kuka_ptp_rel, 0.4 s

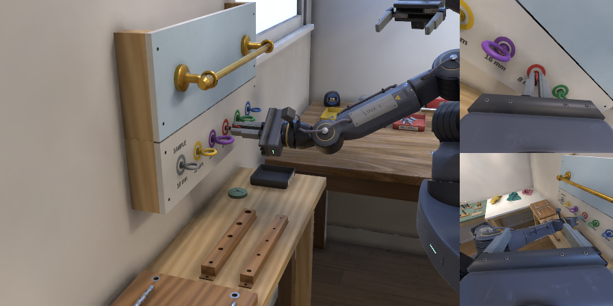R joints -21 -49 -15 113 23 73 127, 222 -211 458, 53 77 -35, 82 -58 -2, 110. L joints -79 85 -68 95 24 -33 -108, 616 -135 230, 96 -27 0, -22 -79 58, 8. Torso joints 475. Camera 519 1079 638, 9 -93 -36, -100 -9 -3

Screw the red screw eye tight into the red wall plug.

L: PTP_REL {A1 7.08, A2 -11.81, A3 15.16, A4 0.03, A5 5.28, A6 -6.66, A7 22.83}
L: GRIP(37.4)
